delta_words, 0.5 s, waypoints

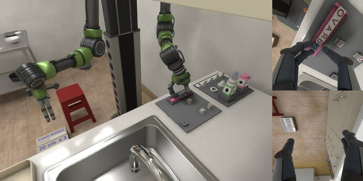R -459 522 535, -4 100 -6, 58 -2 -82, 126, tips 0 -75 146, 12 74 147, -12 74 147. L 204 546 644, 0 100 9, 86 5 -51, 25, tips 0 21 145, 12 -26 147, -12 -16 145. Base. Camera 589, -3 62 78, 100 4 0

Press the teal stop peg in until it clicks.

R left 1 down 1 L left 13 up 23 away 12 tipleft 5 open 5t500504501i500503499m500494501 B500500500
